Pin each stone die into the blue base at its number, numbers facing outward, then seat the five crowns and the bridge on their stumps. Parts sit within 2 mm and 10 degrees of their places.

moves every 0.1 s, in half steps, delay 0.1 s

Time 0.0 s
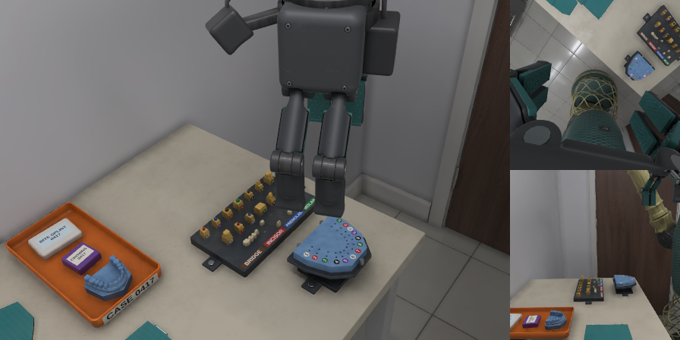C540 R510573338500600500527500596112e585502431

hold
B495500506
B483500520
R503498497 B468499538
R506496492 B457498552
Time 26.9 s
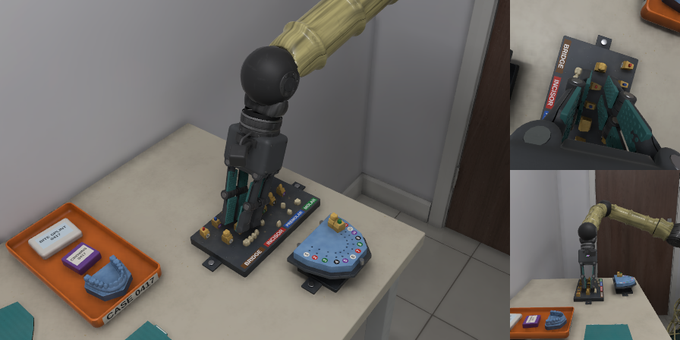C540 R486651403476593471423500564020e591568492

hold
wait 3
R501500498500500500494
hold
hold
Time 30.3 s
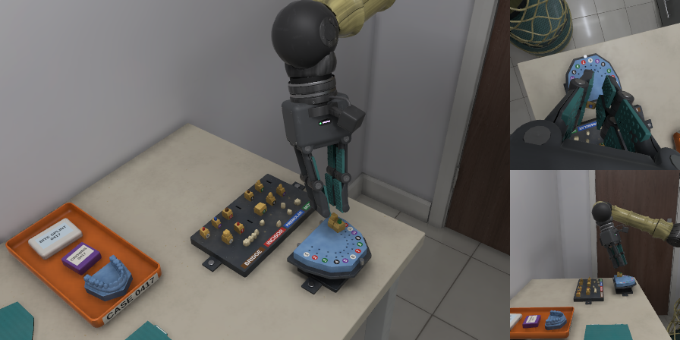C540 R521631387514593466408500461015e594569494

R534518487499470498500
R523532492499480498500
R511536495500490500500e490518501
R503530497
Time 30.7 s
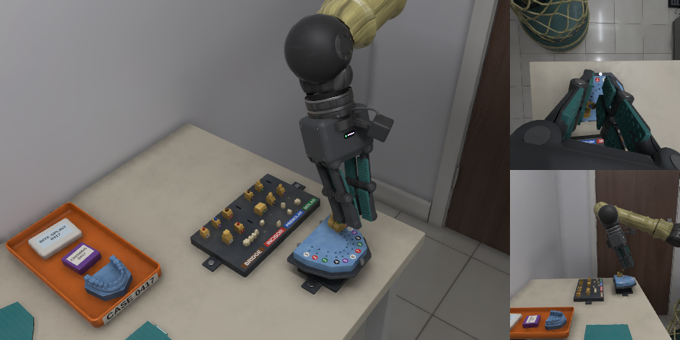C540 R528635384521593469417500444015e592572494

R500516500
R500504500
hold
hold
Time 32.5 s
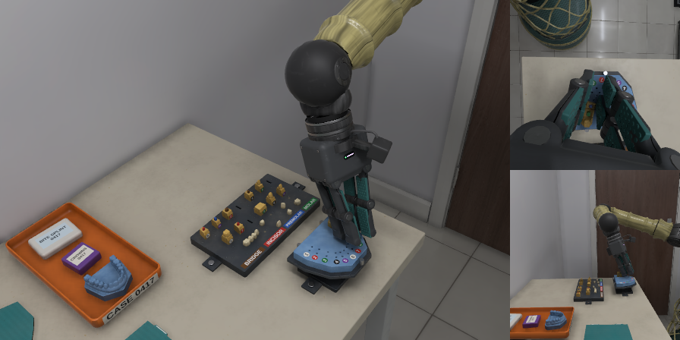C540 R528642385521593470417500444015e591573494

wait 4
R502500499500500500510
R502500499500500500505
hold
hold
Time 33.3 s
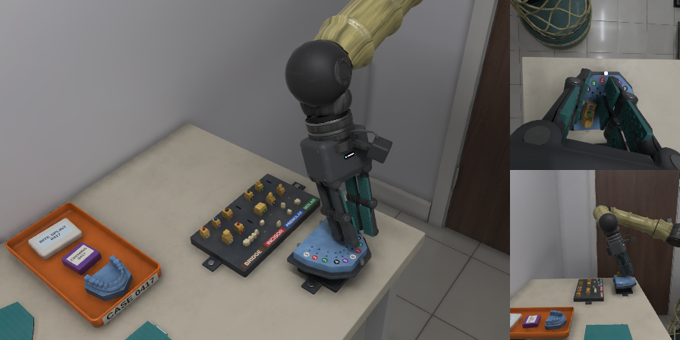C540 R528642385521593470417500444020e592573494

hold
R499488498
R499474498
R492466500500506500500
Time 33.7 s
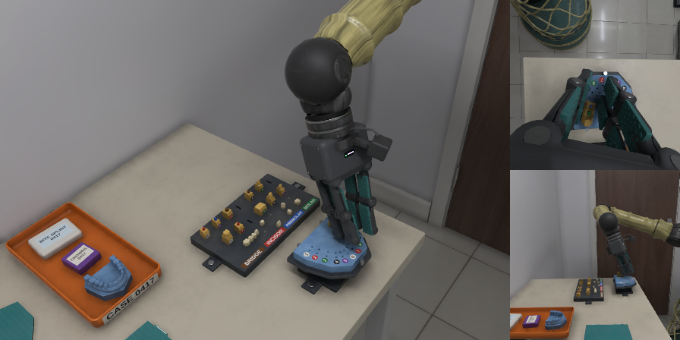C540 R528639385521593470417500444020e592572494

R474468505500518500500
R457478509500528500500
R445490512500534500500
R441498513500536500500
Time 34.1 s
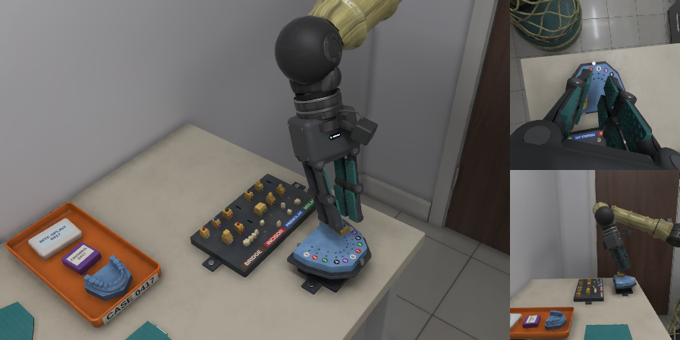C540 R519634387515593466408501460020e592570493

R440500514501538502500e495500497
R438500516501538502500
R438500516500538500500
R438498516500538500500
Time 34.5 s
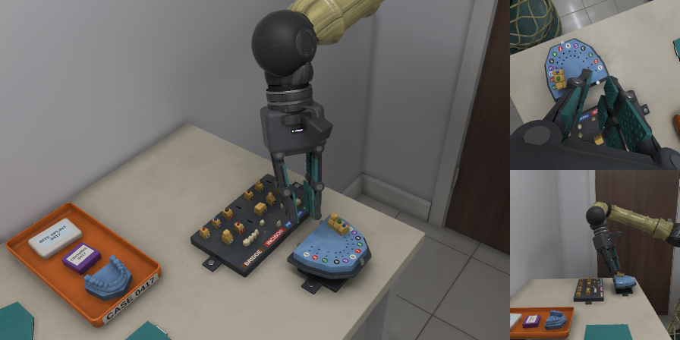C540 R506635390505593463401501488020e591569492

R438498514501538502500
R440500516501538502500e492494492
R440500516501538502500e489496490
R439500518501538502500
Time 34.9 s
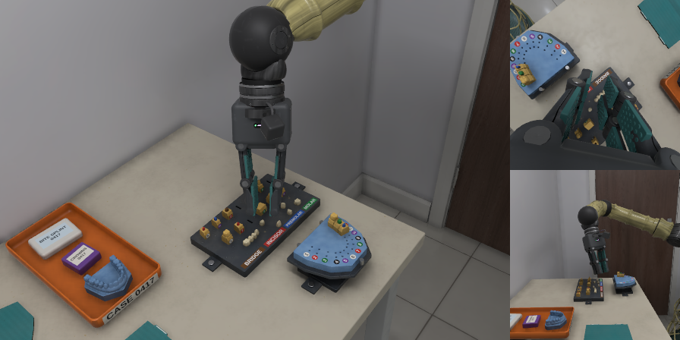C540 R492634394494593464401500517020e589567490

R438498516501538502500
R440502516500538500500
R444510517500538500500
R452522515501538502500
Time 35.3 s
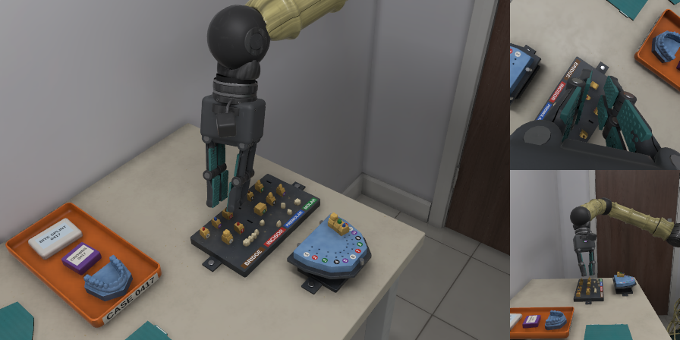C540 R479636398485593467410501544020e585564485

R462538512501536502500e487500489
R473544507501528502500
R485540504501518502500
R494524502501510502500
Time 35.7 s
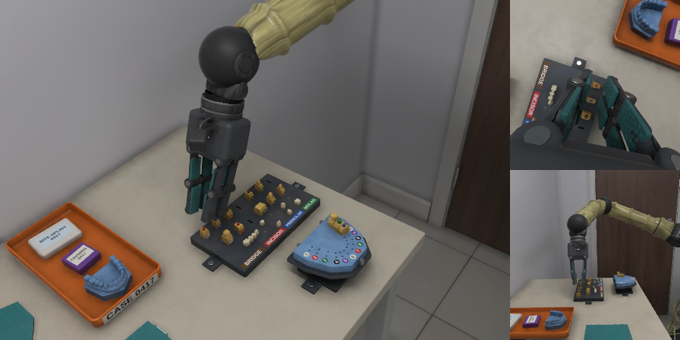C540 R472644400477593471422500562020e582564483

hold
hold
R500502500500500500500
R500512500
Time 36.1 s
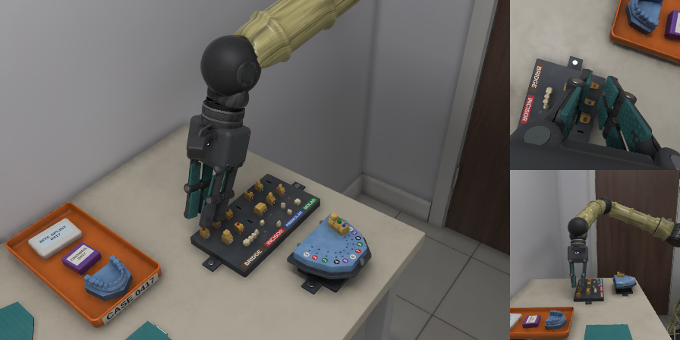C540 R472646401476593471423500564020e582564483

R500524500
R500526500
R500522500
R501510498
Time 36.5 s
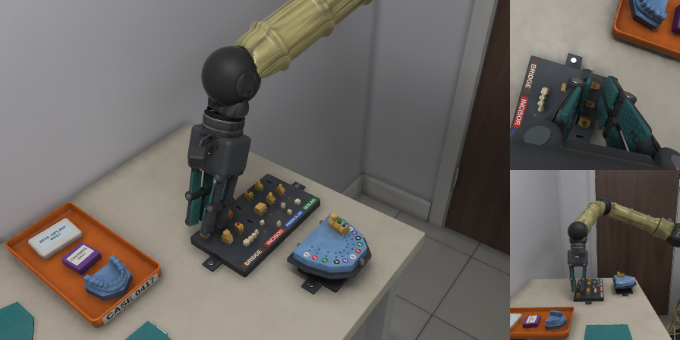C540 R472651401476593471423500564020e581565483

R501502498
hold
hold
R500500500500500500489
hold
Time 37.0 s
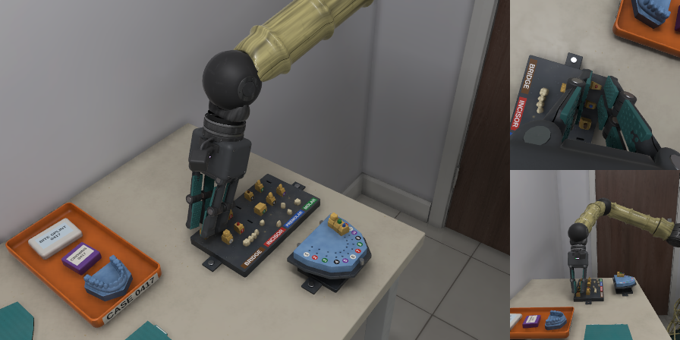C540 R472651401476593471423500564020e581565483

hold
hold
hold
R500498500500500500494
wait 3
R501484498
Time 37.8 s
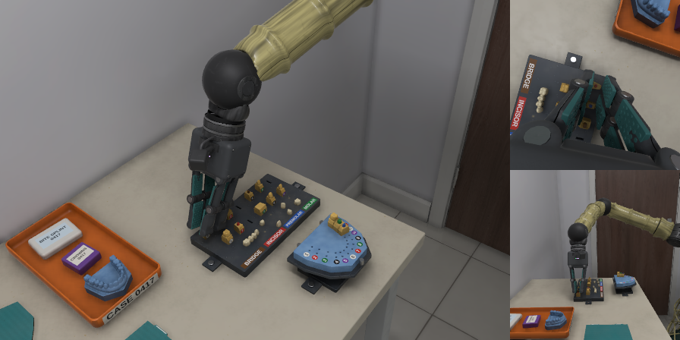C540 R472651401476593471423500564015e581565483

R503466497e507496504
R511444495500490500500
R521432492500478500500
R532432487500470500500
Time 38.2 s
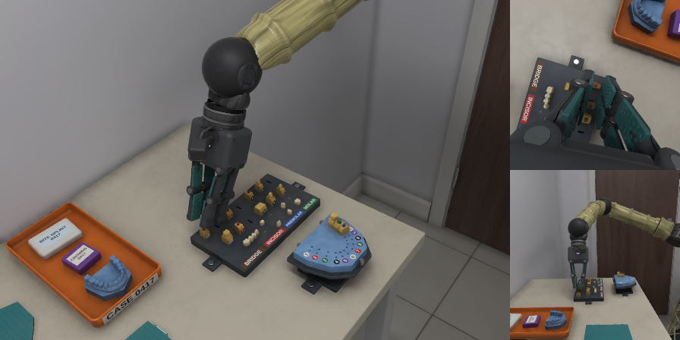C540 R474642400477593470420500559015e584564485

R542440481500464500500
R553458480499462498500
R558476478499462498500e515512517
R564490477499462498500e516518521
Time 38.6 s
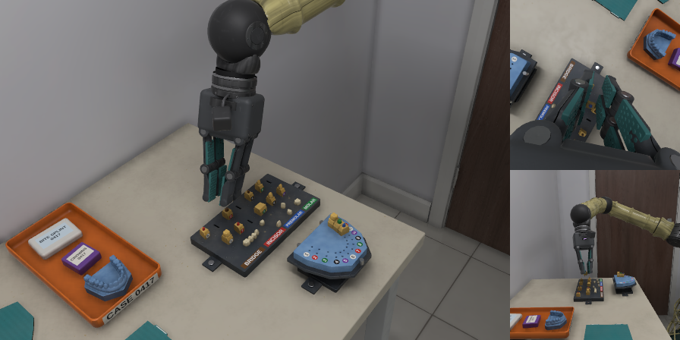C540 R484631397486593465407500536015e588564488

R570498475499462498500e515516519
R572500475499462498500e515512517
R572502477500462500500e512512513
R571502477500462500500e512512513
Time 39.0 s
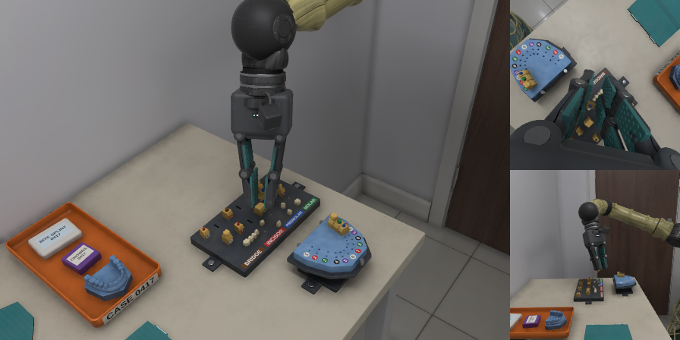C540 R499630392497593463400500508015e592566491

R571502477499462498500e509510510
R571502477501462498500e506508507
R572502477501462498500
R572500477499462498500
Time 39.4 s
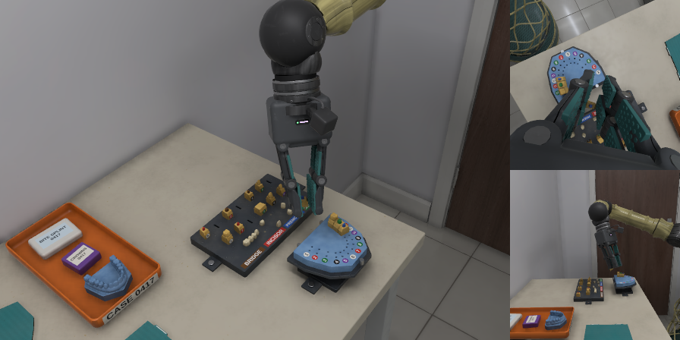C540 R514630387507593464402500480015e594568493

R567504480499464498500
R554520484499470498500
R536534488499478498500
R517536493500488500500
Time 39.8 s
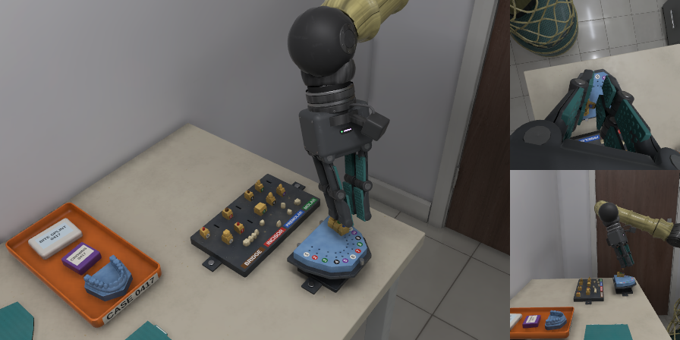C540 R527633383517593466410500456015e594570494

R503530497
R499516498
R500506500
hold
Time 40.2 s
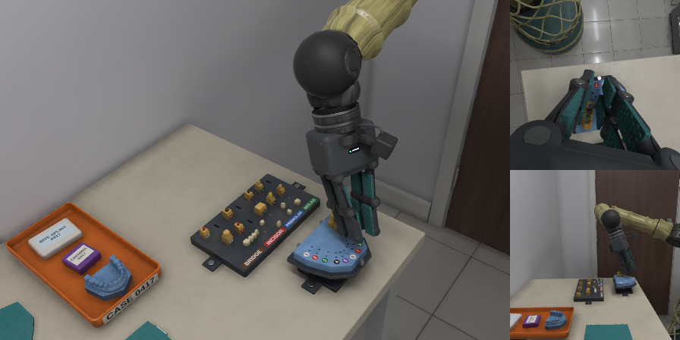C540 R528638382518593467412500453015e593571494

hold
hold
R500500500
R499502502e496510501
R499504502
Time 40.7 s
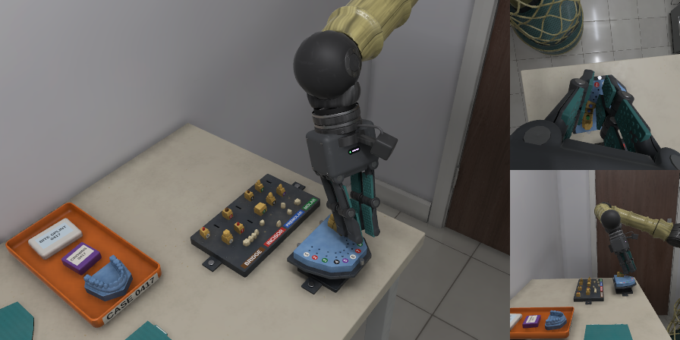C540 R528638383518593467412500453015e593572495

R498504501
R499504498
R501504498
R502506499
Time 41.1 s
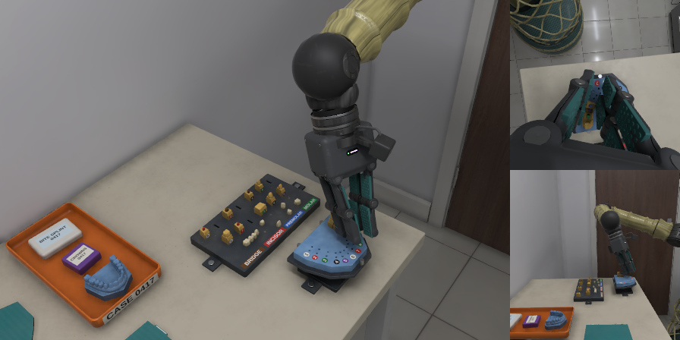C540 R528640383518593467411500453015e593572495

R500510500
R500512500
R500510500
R502506499
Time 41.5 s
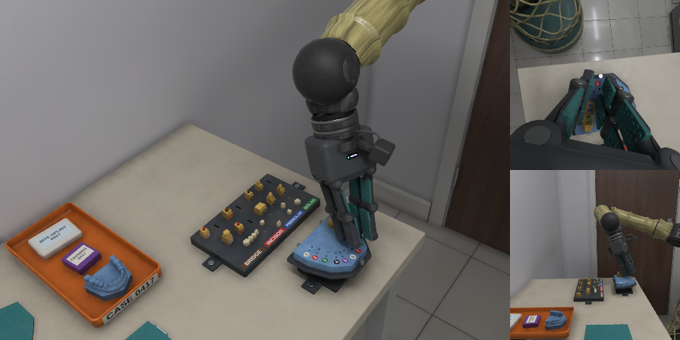C540 R528642383518593467412500453015e593573495

hold
hold
R500500500
hold
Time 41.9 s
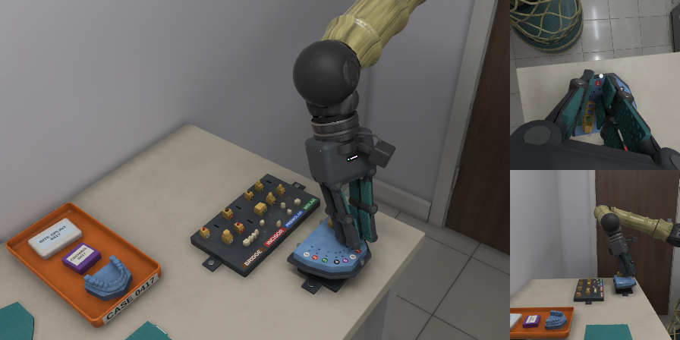C540 R528642383518593467412500453015e593573495

hold
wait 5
R500500500500500500510
R500500500500500500506
hold
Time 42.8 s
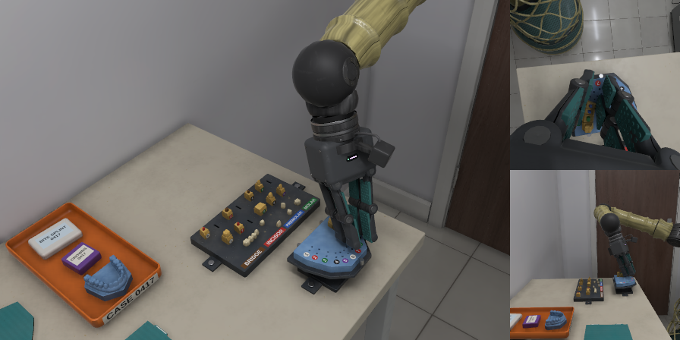C540 R528642383518593467412500453024e593573495

hold
R501496498
R501484498
R500474500500502500500
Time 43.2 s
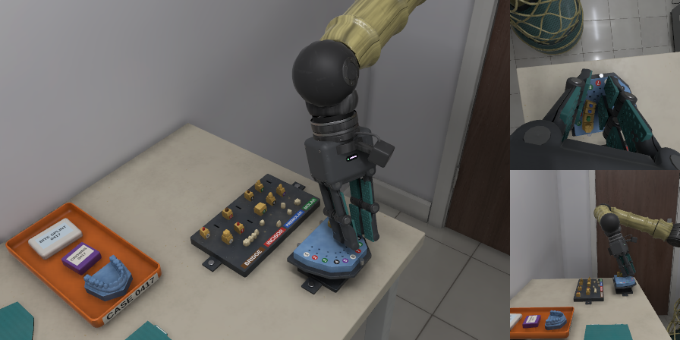C540 R528641383518593467412500453021e593572495

R491466506500510500500
R483466513500518500500
R473478522500526500500
R464494530500534500500
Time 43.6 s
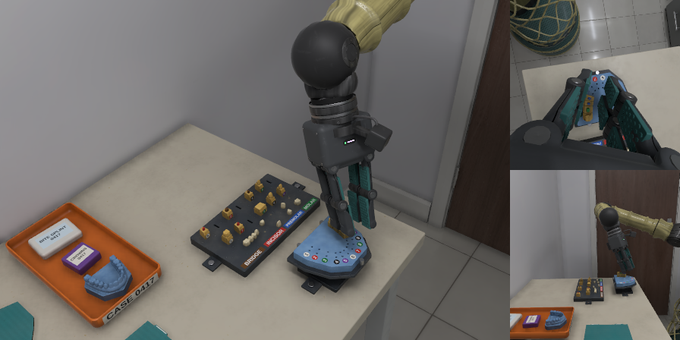C540 R526635385514593465407500462021e596570496

R461500533500536500500
R461498533500534500500e515506510
R461498533502534499500e513508511
R463500532500536500500
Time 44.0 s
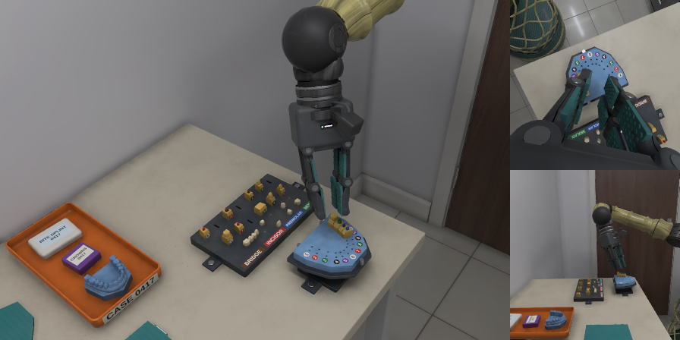C540 R517634393505593463401501488021e600571498

R463500532500536500500
R461498533501534502500
R461498533501534502500
R462500535500536500500
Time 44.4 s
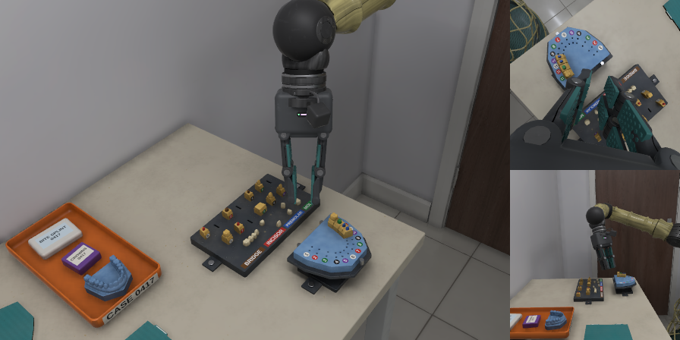C540 R509634400495593463401500515021e603571500

R464500534500536500500
R463504532502534501500
R464510530502534501500e502502501
R468520529500534500500
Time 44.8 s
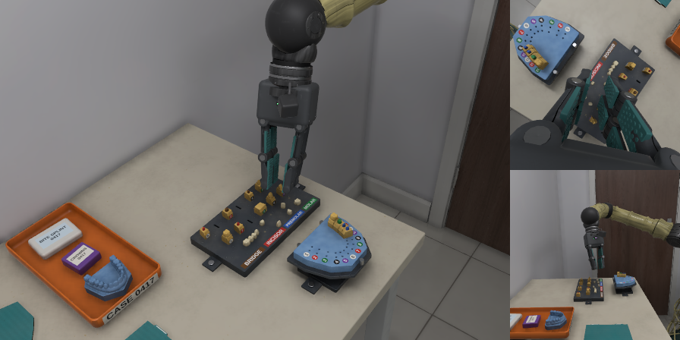C540 R500635408485593466409500540021e604571500

R475532523500534500500
R482538517501530502500
R490536509501520502500
R495528505500512500500
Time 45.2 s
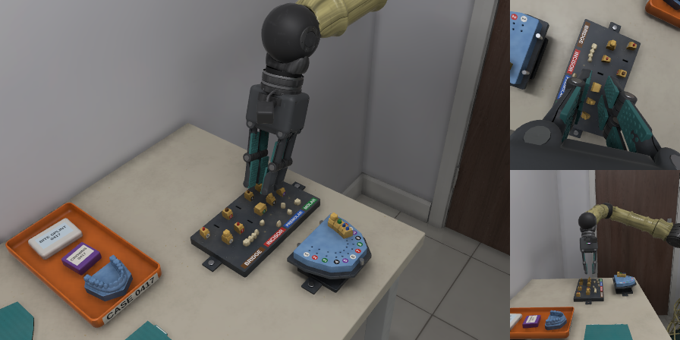C540 R495642413477593470420500561021e604571500

R497516503
hold
hold
hold
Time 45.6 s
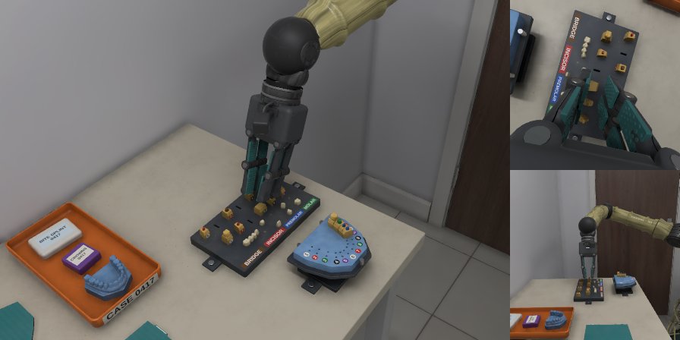C540 R495645413476593471423500563021e604572500

hold
R501512498
R501524498
R501526498
R499520498
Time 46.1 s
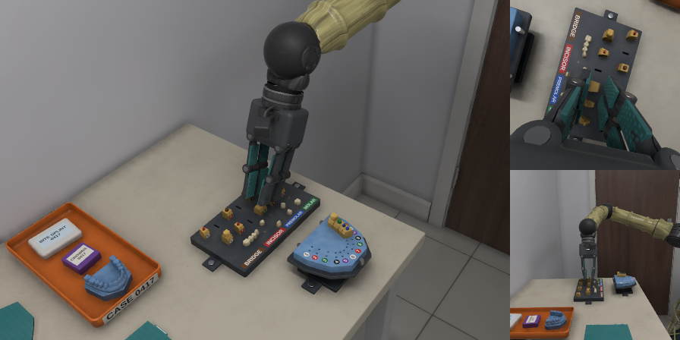C540 R495649413477593471423500563021e603572500

R499510498
hold
hold
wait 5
R499498498502502499488
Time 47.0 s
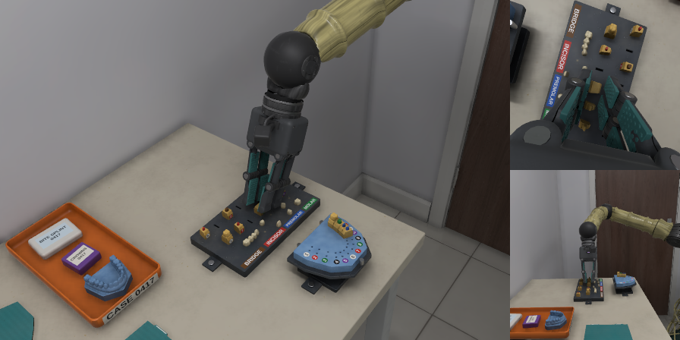C540 R495651413476593471423500563021e603573500

hold
R499500498500500500500
hold
R500500500
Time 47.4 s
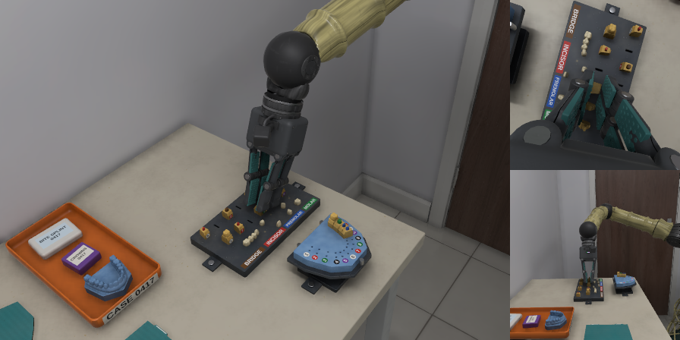C540 R495651413476593471423500564015e602572500

R500500500500500500494
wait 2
R501484498e503502503
R503464497500498500500e507496502
R510442491500488500500e508490500
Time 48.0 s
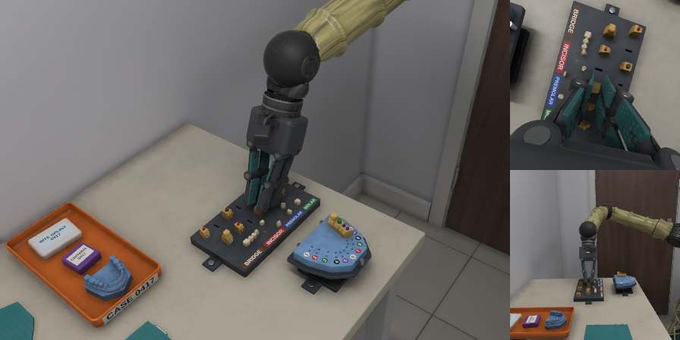C540 R495648413476593471423500564015e603572500

R518428481500478500500e508486498
R527428470500470500500e505486497
R535440462500464500500e501488496
R544462453500462500500e497494497
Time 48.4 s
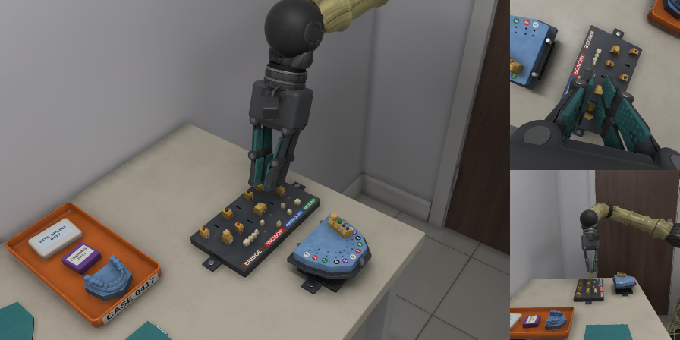C540 R499634408482593467413500549015e605569500

R550482447500462500500
R556496444499462498500
R555498442499460498500
R557500442500460500500
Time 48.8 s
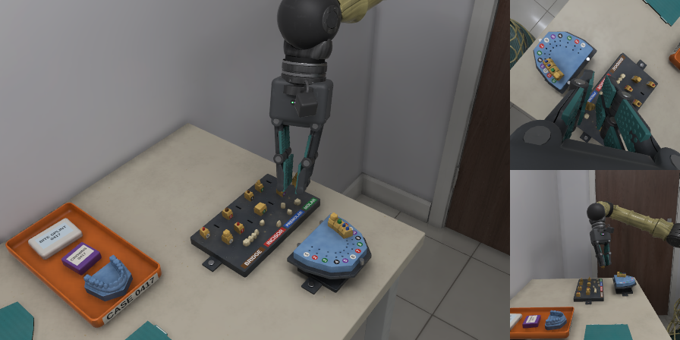C540 R510630397492593464402500522015e603568499

R556500444500462500500
R556500444499462498500e481500491
R554504446499464498500e476500486
R543518458500470500500e479502489
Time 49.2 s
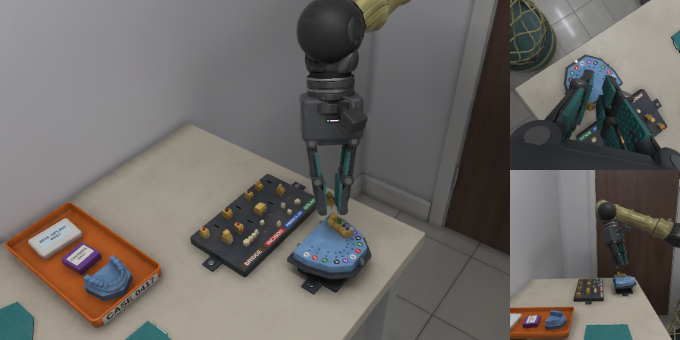C540 R524631383504593463401500489015e599567496

R531530469500478500500e481506492
R514534484499488498500
R505530495
R502516499
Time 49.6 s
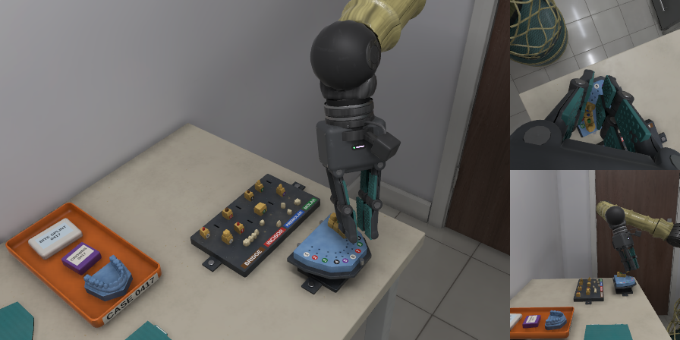C540 R528636379509593464402501479015e595569495

hold
hold
hold
R498500501
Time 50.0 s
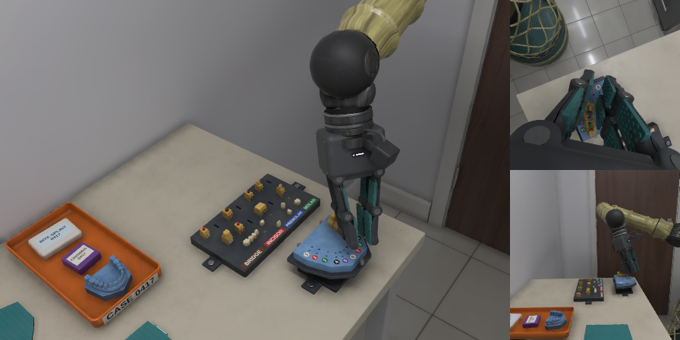C540 R528638379508593464402501479015e596569495

R499502502
R499504502502500501500
R498504501
R500502500
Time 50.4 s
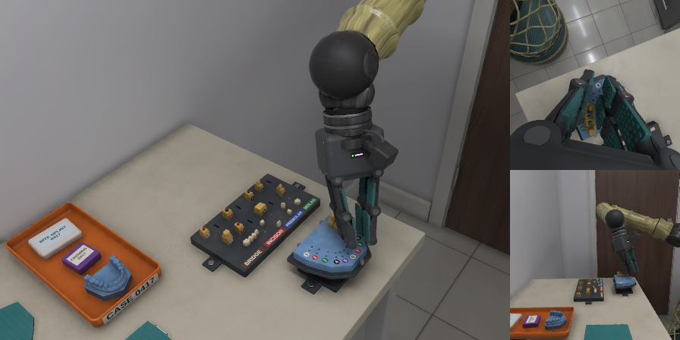C540 R528638380508593465402500479015e595569495

R500504500
R500506500
R499508498
R499508498
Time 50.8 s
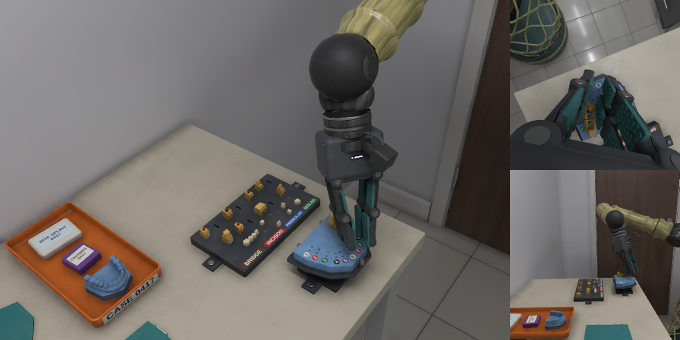C540 R528640380508593465402500479015e595569495

R500510500
R500510500
hold
hold
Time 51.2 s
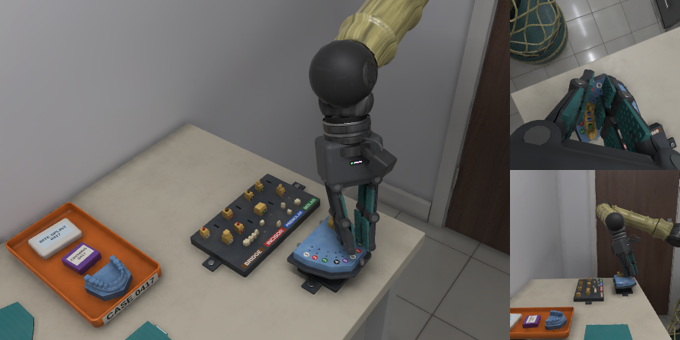C540 R528641380508593465402500479015e595569495

R500502500500500500510
R500502500500500500506
hold
R501498498
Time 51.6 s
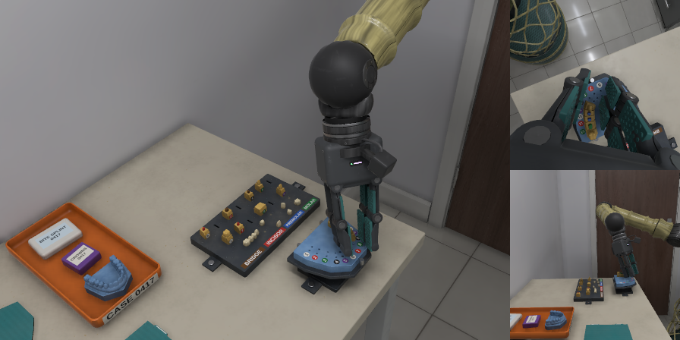C540 R528642380508593465402500479021e595570495

R501496498
R499484498
R498472501500502500500
R488466511500508500500
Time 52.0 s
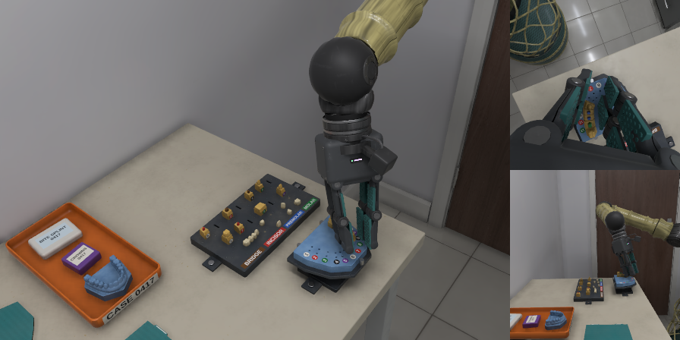C540 R528639380508593465402500479021e596568495

R476468527500516500500e518502512
R460480544500526500500
R448494555500532500500
R443500558500536500500
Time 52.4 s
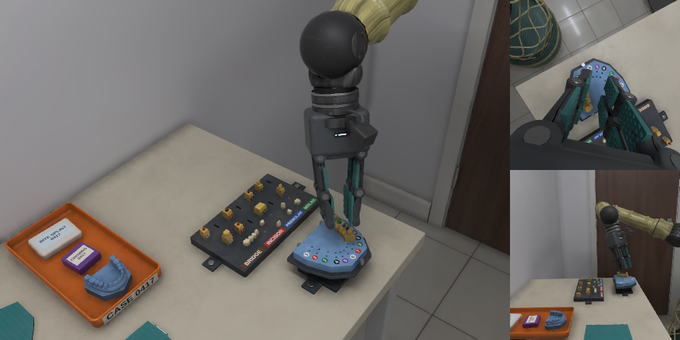C540 R520634389501593464400500497021e600569498

R444500560500536500500
R444500560501536502500
R444498560501536502500e513512511
R444498560500534500500
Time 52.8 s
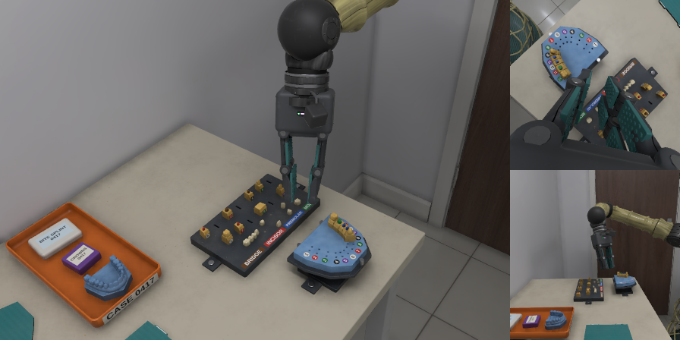C540 R507634402491593464403500524021e604571500

R444500560500534500500
R445502560501536502500
R449508557501536502500
R457526549501534502500
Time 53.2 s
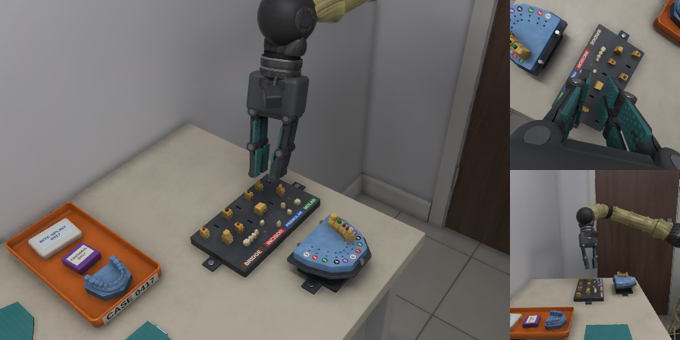C540 R495635416482593467413500549021e605571501

R464546536501530502500
R477548523501522502500e494514502
R490538511500514500500e494514502
R499520502
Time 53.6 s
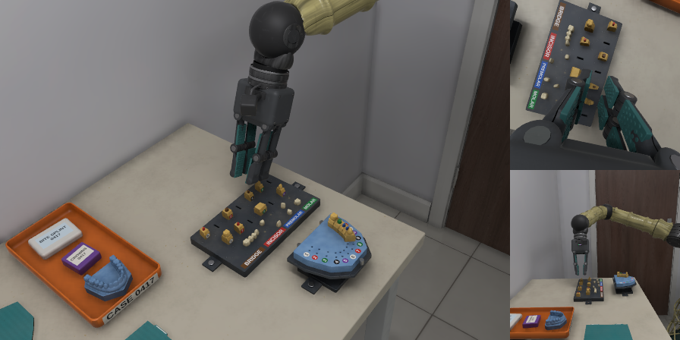C540 R490645422477593471423500563021e604574502

hold
hold
R499500498
hold
